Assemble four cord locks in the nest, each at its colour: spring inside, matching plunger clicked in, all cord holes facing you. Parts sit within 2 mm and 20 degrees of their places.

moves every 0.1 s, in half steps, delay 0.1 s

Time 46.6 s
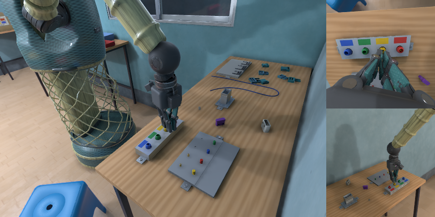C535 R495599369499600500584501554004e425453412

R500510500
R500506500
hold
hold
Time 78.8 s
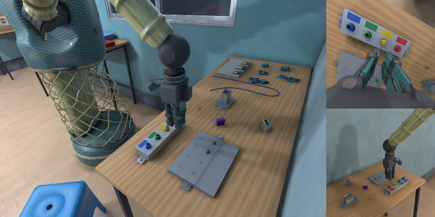C535 R503595368499600500550501587017e423455408

R579496470500496500500
R582500469
R582504469500498500500
R579508470499498498500e543574500
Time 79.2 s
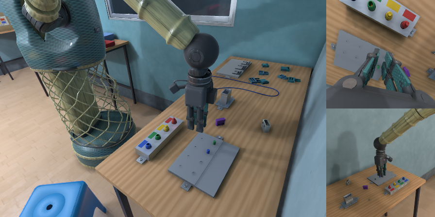C535 R520594361498600500548501588017e432466409

R571516473499496498500
R554526478
R539532484
R523536493
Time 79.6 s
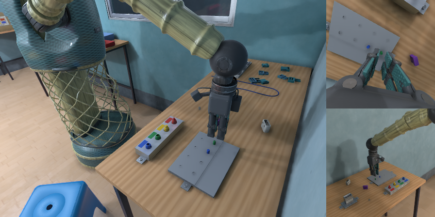C535 R534599356498600501546500589017e441483409

R510534498
R502520499
R500506500
hold
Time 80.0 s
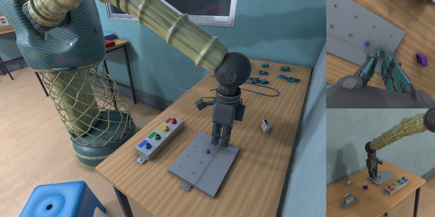C535 R536605355499600500546500589017e444491409

hold
R499504503
R499510503
R501512502500498500500
R500508500
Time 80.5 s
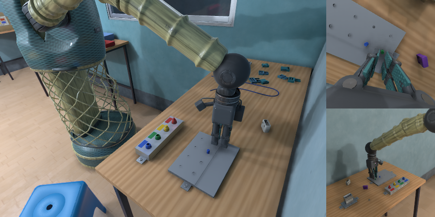C535 R536606355499600500546501589017e445491409

R500504500
hold
hold
R499500503500500500483
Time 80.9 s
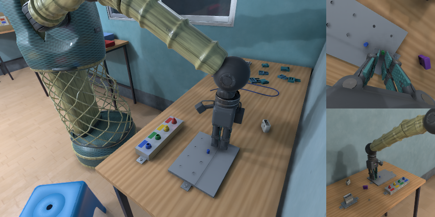C535 R536607355499600500545500589017e445492409

hold
hold
hold
hold
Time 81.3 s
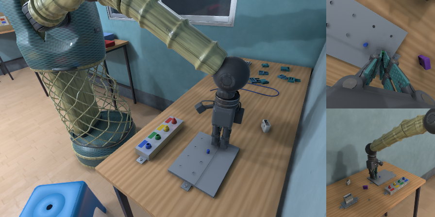C535 R536607355499600500545500589007e445492409

hold
R501482502
R498464501500502500500
R486452502500508500500
R471452503500516500500
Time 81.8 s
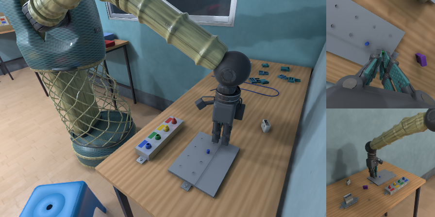C535 R535603355499600500546500589007e444490409

R452460504500522500500
R434470507500524500500
R415482508500526500500
R403488511501526502500e444426490
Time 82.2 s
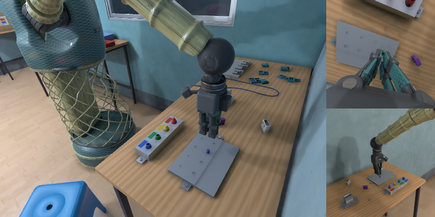C535 R524595356500600500560500580007e437475408

R399494511501526502500e444434490
R399500511501526502500e448440495
R402504509501526502500e456448498
R413504509501524502500e464456502
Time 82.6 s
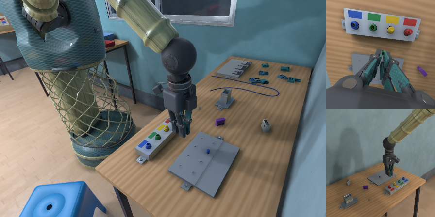C535 R502595358500600500575500566007e425460407

R432508508499522503500e475470503
R451512507499518503500e486484503
R471514503501512502500e494494502
R488512503
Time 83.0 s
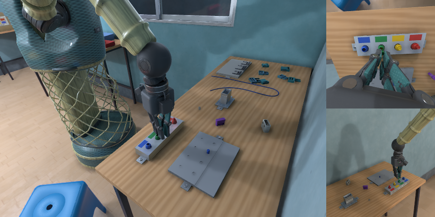C535 R488597359499600500584501554007e419453407

hold
hold
hold
hold
R500504500
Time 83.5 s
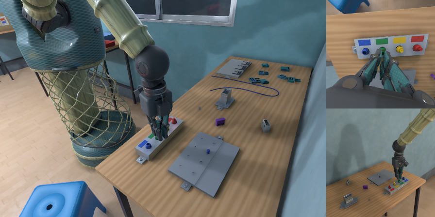C535 R487598359499600500585501553007e419453407

R500510500
R498510501
R499508503
R499506503
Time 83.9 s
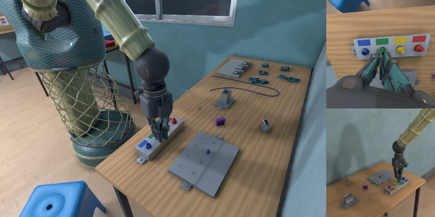C535 R487600359499600500585501553007e419454406

R499506503
hold
hold
R498508501
R498514501
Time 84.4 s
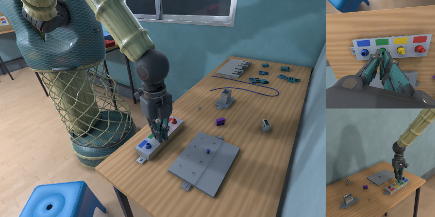C535 R487601359499600500585501553007e420455406

R498516501
R498520501
hold
R499516503
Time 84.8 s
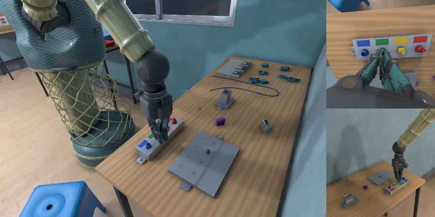C535 R487601359499600500585501553007e420455406

R499510503
R498504501
R498502501
hold
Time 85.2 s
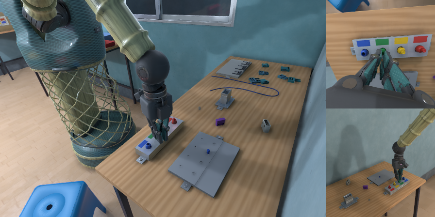C535 R487601359499600500585501553007e420455406

hold
R499502503498500501510
hold
R499502503500500500500
R500500500
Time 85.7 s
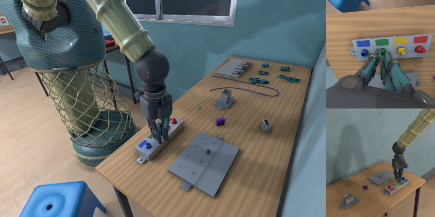C535 R487601360499600499585501553018e420455407

R500498500
hold
hold
R500482500
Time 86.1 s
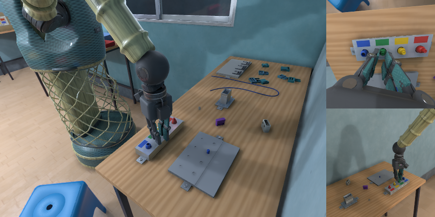C535 R487602359499600500585501553017e420455406

R500466500500502500500
R506466498500510500500
R515476494500520500500
R532486487500528500500
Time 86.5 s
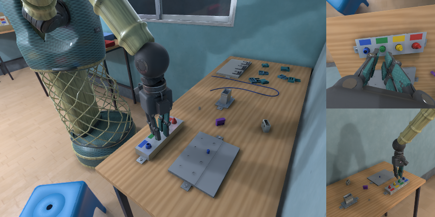C535 R488596359499600500588501548017e419452408

R540492482500534500500
R551494477500536500500
R559494476500534500500
R563498475500534500500
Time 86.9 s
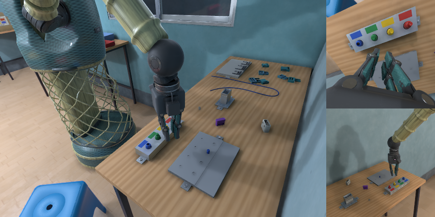C535 R497594354499600500597501525017e426455411

R565500474499536498500
R565502474497534499500
R561502475497534499500e543554504
R558508479499534498500
